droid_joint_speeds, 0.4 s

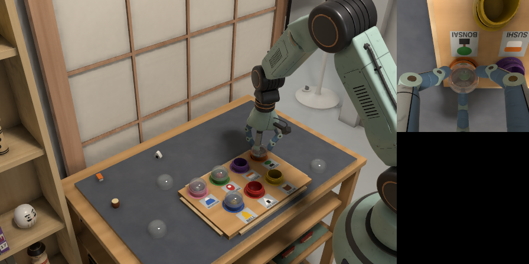R joints 96 33 111 18 39 -81, -75 -468 63, 0 0 -100, 87 -49 0, 45, tips 0 -30 146, 27 15 146, -27 16 146. Torso joints 160. Base. Camera 727 209 861, -51 -63 -58, -78 63 0

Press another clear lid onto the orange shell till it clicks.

[0.00, 0.02, 0.00, 0.01, -0.02, -0.01, 0.79, 0.000, -0.006, 0.002, 0.003, 0.000, 0.000, -0.006, 0.001, 0.000, 0.000, 0.000, 0.000, 0.000]
